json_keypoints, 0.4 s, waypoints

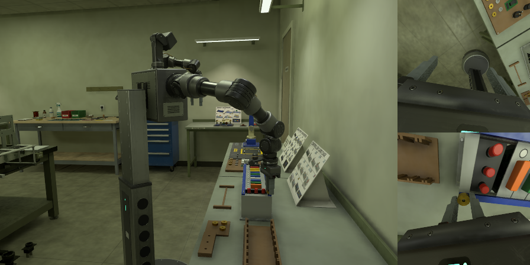R 286 -626 137, 0 0 -100, 36 93 0, 26. L 521 362 478, 0 0 -100, 0 -100 0, 110. Base. Camera -685 -1577 605, 53 84 -15, 84 -54 -2
{"right": {"points": [285.2, -625.5, 256.8, 277.5, -646.9, 136.8, 293.8, -604.2, 136.8]}, "left": {"points": [520.9, 361.9, 597.6, 520.8, 296.9, 477.7, 520.7, 426.9, 477.6]}, "base": [0.0, 0.0, 0.000]}

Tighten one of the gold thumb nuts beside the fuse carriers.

{"right": {"points": [284.3, -626.1, 256.6, 274.9, -629.8, 136.6, 293.9, -622.0, 136.7]}, "left": {"points": [520.3, 361.6, 597.9, 520.4, 296.6, 477.9, 520.2, 426.6, 477.9]}}
